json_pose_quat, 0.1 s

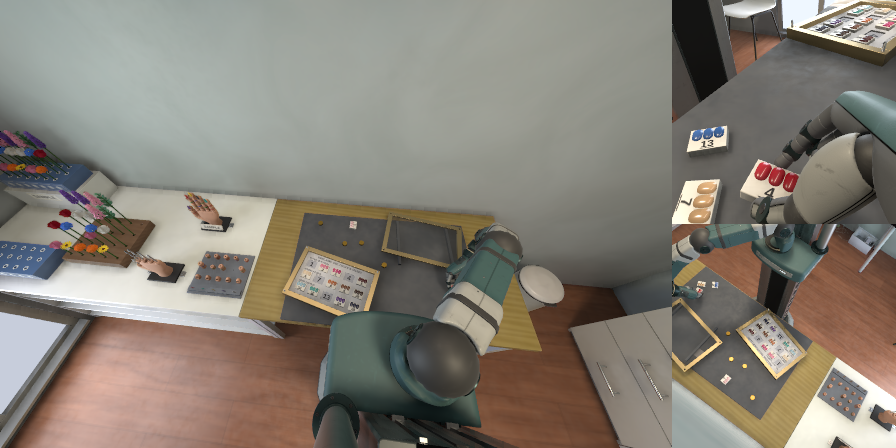R 367 -283 47, -64 -16 -75, -15 99 -8, 17, tips 15 24 124, 15 68 125, 7 43 68. Base. Camera 11 179 967, 56 6 -83, 11 -99 0
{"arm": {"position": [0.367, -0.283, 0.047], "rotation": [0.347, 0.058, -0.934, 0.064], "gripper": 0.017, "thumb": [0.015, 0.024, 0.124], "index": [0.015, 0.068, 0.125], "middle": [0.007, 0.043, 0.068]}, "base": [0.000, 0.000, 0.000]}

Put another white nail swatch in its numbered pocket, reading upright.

{"arm": {"position": [0.394, -0.239, 0.076], "rotation": [0.340, -0.032, -0.923, 0.178], "gripper": 0.003, "thumb": [0.016, 0.032, 0.123], "index": [0.016, 0.061, 0.123], "middle": [0.007, 0.043, 0.065]}}
